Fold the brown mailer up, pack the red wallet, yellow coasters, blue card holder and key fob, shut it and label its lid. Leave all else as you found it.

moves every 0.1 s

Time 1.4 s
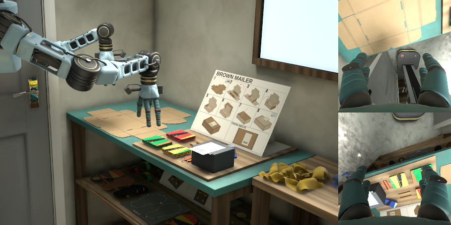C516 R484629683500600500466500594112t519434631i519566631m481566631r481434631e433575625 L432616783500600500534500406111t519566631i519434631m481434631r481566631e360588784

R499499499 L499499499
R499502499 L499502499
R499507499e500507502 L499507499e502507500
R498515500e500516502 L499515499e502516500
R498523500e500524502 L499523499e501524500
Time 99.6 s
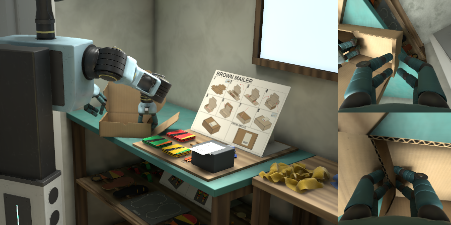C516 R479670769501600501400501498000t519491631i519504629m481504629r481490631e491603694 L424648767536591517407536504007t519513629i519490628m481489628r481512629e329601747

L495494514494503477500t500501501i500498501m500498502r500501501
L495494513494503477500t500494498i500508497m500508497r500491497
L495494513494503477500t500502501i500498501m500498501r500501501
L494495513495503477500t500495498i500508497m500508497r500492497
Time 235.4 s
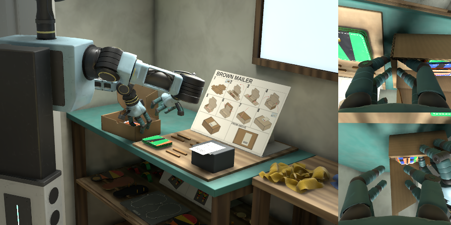C516 R494642758450564558424500435038t518473631i519527631m481532631r481473631e519593652 L475661746531592523429507570002t518510629i519492629m481491630r481510630e382600736

R525491474t500498500i500503500r500497500
R522488477
R518487481
R510491488
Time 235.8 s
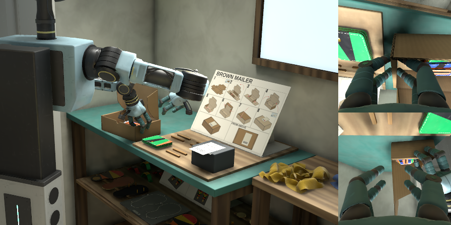C516 R502638750450564559424500435041t518471631i519529631m481530631r481471631e521588644 L475661746531592523429507570002t518510629i519492629m481491630r481510630e382600736

R504495495
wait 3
Lt500479489i500530480m500531479r500468479
L499506500t500481490i500527483m500528482r500472482
Lt500483492i500524486m500525485r500474485
Lt500485493i500521488m500522487r500478487
L499505500t500488495i500518491m500519490r500481491
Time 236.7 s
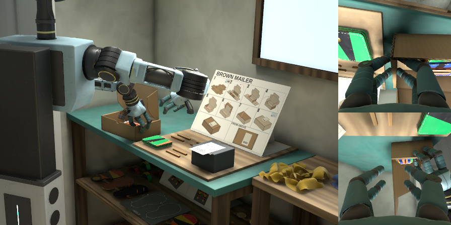C516 R503637750450564558424500435042t518471631i519529631m481530631r481471631e521588643 L475661746531592523429507570003t518511629i519491629m481491630r481510630e382600736

L499504500t500492497i500513494m500514494r500487494
R500498500 L499502499t500497499i500505498m500505498r500495498
R500493499t500499500i500502500m500501500r500498500 L499501499t500501500i500499500m500499500r500501500
R501477497500500499500 L499500499t500503500i500497500m500497500r500503500
R500461496499500498500t500499500 L498497499t500500499i500499500m500499500r500500499
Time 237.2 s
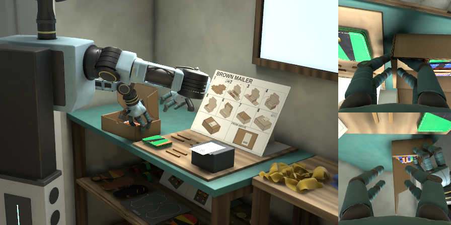C516 R503633749450564558424500435044t518470631i519530631m481530631r481470631e521586642 L475661746531593522429507570008t518513630i519489630m481488630r481513630e382600736

R496451498496500493500t500499500 L496487497t500501500i500498500m500498500r500501500
R492450502494500487500t500501500i500499500m500498500r500501500e503485509 L492476495t500503500i500497500m500497500r500503500
R488458507492501483500t500501500m500499500e502489519 L484466498497499498500t500504500r500504500e483488517
R486465510491501481500 L474463506494497496500t500501500r500501500
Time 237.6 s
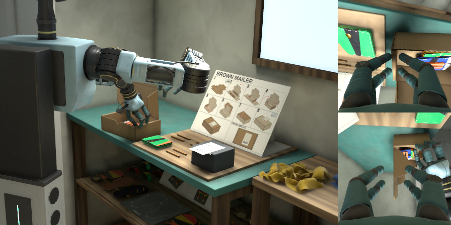C516 R501617750461575553424507435043t518471631i519530631m481530631r481470631e522581643 L472653746532592521429509570014t518516630i519486630m481486630r481516630e379598740

R485472512490501480500t500504499i500494499m500494499r500506499 L464470519490494493500i500498500m500498500r500501500
R484475513490501480500t500501500i500500501m500499500r500500501 L457482530486493491500t500500501i500498501m500498501r500500501
R484477513491502480500t500504499i500494499m500493499r500506499 L454491536484491490500i500503499m500504499r500497499
R483477512491502480500t500499500i500501500m500501500r500500501 L452496539483491489500t500499501i500501501m500501501r500499501
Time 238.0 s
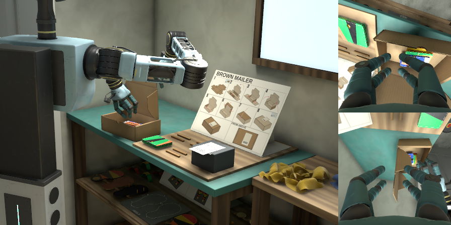C516 R497609754479587545426516435038t518473631i519527631m481526631r481473631e522580656 L460646754539591511425525562015t518516630i519485630m481485630r481516630e361598748

R483477512491501479500t500503500i500495499m500495499r500505499 L453497539483491489500t500497499i500504499m500505498r500496499
R483477512490501479500t500499500i500500501m500500501r500500501 L454499540483491489500t500497500i500501501m500500501r500498501
R481478515490501479500t500503500i500495500m500495500r500505499 L455500541483491489500t500497499i500504499m500505499r500496499
R478479518490502480500t500499501i500501501m500501501r500500501 L457501542483490489500t500498501i500501501m500501501r500498501
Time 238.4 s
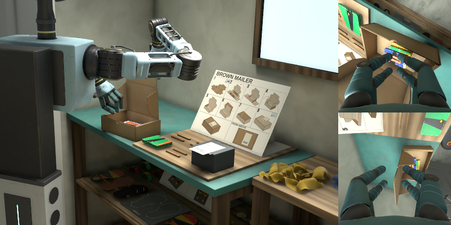C516 R492601759506594533431528433033t518475630i519524631m481523631r481477631e517576672 L442646769552585496424549543008t518513630i519488630m481489630r481512630e342601748

R471482525491501482500t500503500i500496499m500496499r500505499 L459502543483490489500t500499500i500502499m500503499r500497499
R465486533493501484500t500500501i500502500m500502500r500498500 L463505544483491489500t500495498i500509497m500508497r500491497
R460494540495500489500r500498500 L476511547485492490500t500499500i500501500m500501500r500499500
R458500543t500499500 L492515546487493491500t500495498i500507497m500507497r500493497
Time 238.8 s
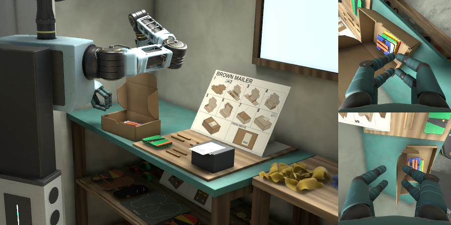C516 R480596771522594525435534432033t518475631i519524631m481524631r481476631e505569692 L431648786564576486428565524001t518510630i519493629m481492629r481508629e334604747

R462504540 L503515535492495494500t500502501i500498501m500499501r500501501
R469505532 L507511521496496497500t500496498i500507497m500507497r500492497
R481503519 L506505509499498499500t500502501i500498502m500499501r500501501
Lt500496499i500506498m500508497r500493497
